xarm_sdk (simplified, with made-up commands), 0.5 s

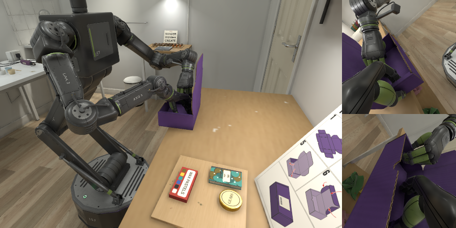R 481 -35 795, 43 -6 -90, 23 97 4, 81, tips 9 -1 124, 18 95 125, 4 94 125, -13 94 122, -28 96 107. L 443 101 815, 2 0 -100, 1 100 0, 4, tips 14 -34 125, 22 -53 123, 7 -53 123, -10 -43 53, -22 -41 51. Base. Camera 636 -812 1241, -24 84 -48, 97 26 -1
right.set_servo_cartesian([481.0, -35.4, 795.1, 177.6, 25.6, 165.9])
right.set_gripper_position(716)
right.move_thumb(9.0, -1.5, 123.8)
right.move_index(17.6, 95.2, 124.6)
right.move_middle(3.6, 93.5, 125.3)
right.move_ring(-12.5, 94.1, 122.1)
right.move_little(-27.7, 95.9, 106.7)
left.set_servo_cartesian([442.6, 101.3, 814.6, 179.9, 1.2, 179.3])
left.set_gripper_position(34)
left.move_thumb(14.4, -34.3, 124.7)
left.move_index(21.9, -53.4, 122.9)
left.move_middle(7.5, -52.9, 123.3)
left.move_ring(-9.5, -43.3, 53.5)
left.move_little(-22.1, -41.3, 51.2)
base.move(0.0, 0.0, 0.0)

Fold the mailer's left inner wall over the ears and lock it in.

right.set_servo_cartesian([479.6, -37.7, 775.1, 178.2, 24.5, 166.3])
right.set_gripper_position(696)
right.move_thumb(14.6, 0.9, 124.6)
right.move_index(21.4, 93.9, 125.7)
right.move_middle(3.6, 93.7, 125.3)
right.move_ring(-12.5, 94.4, 122.1)
right.move_little(-27.7, 95.6, 107.0)
left.set_servo_cartesian([442.2, 103.2, 809.3, 180.2, 1.1, 179.9])
left.set_gripper_position(136)
left.move_thumb(14.5, -26.7, 124.5)
left.move_index(22.4, -61.6, 123.6)
left.move_middle(8.1, -61.2, 123.7)
left.move_ring(-9.4, -42.4, 55.0)
left.move_little(-21.5, -41.3, 51.6)
base.move(0.1, -0.1, 0.0)
